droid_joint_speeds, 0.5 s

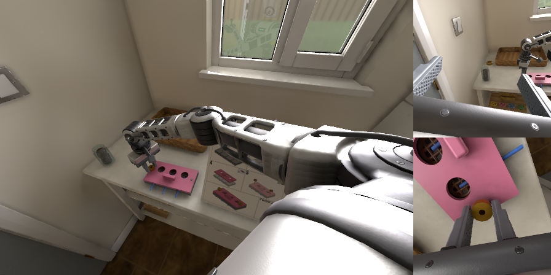R joints 73 4 -98 41 -95 71 -160, 559 -67 56, 0 0 -100, -33 94 0, 28. L joints -5 38 64 113 114 -87 121, 339 423 423, 77 -63 -7, -61 -71 -35, 110. Torso joints 475. Base. Head -36 42. Camera 108 -49 574, 60 -44 -67, -59 -81 0

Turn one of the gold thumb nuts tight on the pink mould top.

[-0.01, -0.01, 0.03, -0.01, -0.03, 0.02, 2.04, 0.82, 0.00, 0.00, 0.00, 0.00, 0.00, 0.00, 0.00, 0.00, 0.000, 0.000, 0.000, 0.000, 0.00, 0.00]
